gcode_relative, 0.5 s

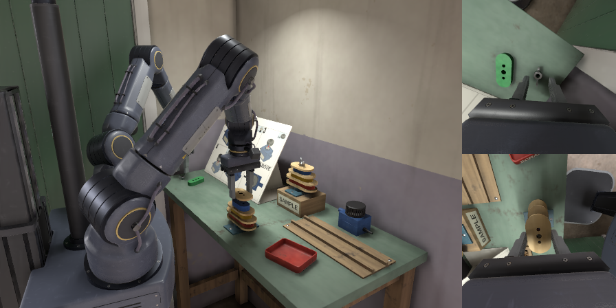R 412 67 118, 0 0 -100, -98 -18 0, 49. L 330 550 45, 0 0 -100, -59 81 0, 41. Base. Camera 68 -819 528, 32 90 -29, 94 -34 -2

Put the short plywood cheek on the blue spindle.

T1 G91 G1 X-0.2 Y0.5 Z-13.0 A0.0 B0.0 C0.0 S39.7
